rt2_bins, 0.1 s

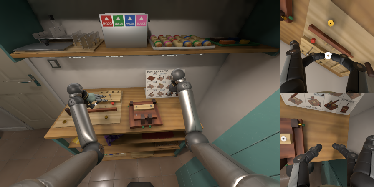R 698 -268 231, 33 -21 -92, 17 -94 28, 27, tips 0 -23 145, 23 101 130, 0 22 147, -23 101 131. L 645 351 170, 36 -10 -93, -49 82 -28, 14, tips 0 19 129, 23 -84 143, 0 -13 131, -23 -84 143. Base. Head 0 41. Camera 141 0 725, 75 0 -66, 0 -100 0

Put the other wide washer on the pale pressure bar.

0 128 128 128 128 128 128 200 128 128 128 128 128 128 128 128 128 128 128 128 132 107 128 125 132 134 255 128 128 128 128 128 128 128 128 128 128 128 128 128 128 128 128 128
